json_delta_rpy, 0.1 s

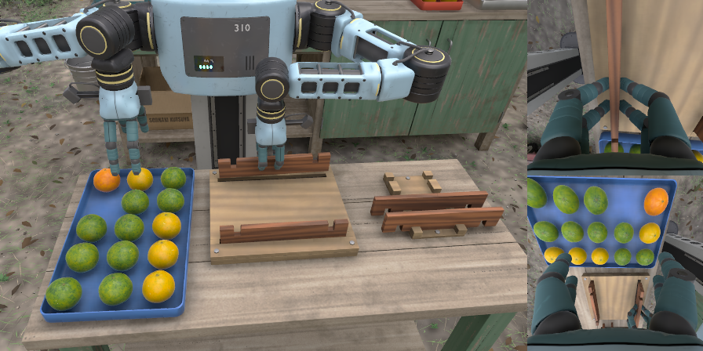R 383 -191 203, 0 0 -100, -100 0 0, 112, tips 19 -66 131, 19 66 131, -19 66 131, -19 -66 131. L 288 87 76, -8 2 -100, 100 0 -8, 5, tips 19 10 130, 19 -11 131, -19 -11 131, -19 11 130. Base. Camera 1055 -17 692, -76 9 -65, 10 99 3

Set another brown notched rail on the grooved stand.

{"left": {"position": {"x": 0.0, "y": -0.7, "z": -2.3}, "rotation": {"roll": 0.2, "pitch": 0.3, "yaw": -0.2}, "grip": 0.00}}
